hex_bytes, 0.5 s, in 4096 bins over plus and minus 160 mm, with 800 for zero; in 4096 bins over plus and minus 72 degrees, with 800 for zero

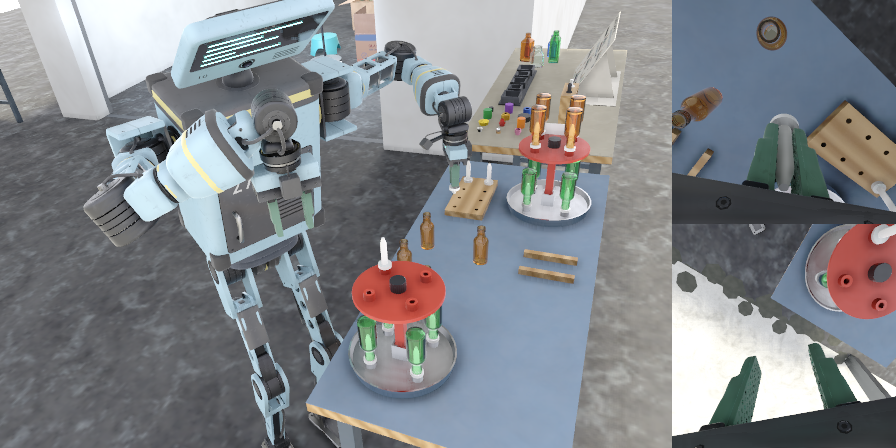R -134 541 848, 1 100 -1, 94 0 33, 46. L 251 800 1412, 0 100 0, -2 0 100, 13. Base. Camera 995, -6 54 84, 99 11 0

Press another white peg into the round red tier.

80080080080080080095A9C82786707FE803899FFF800800800
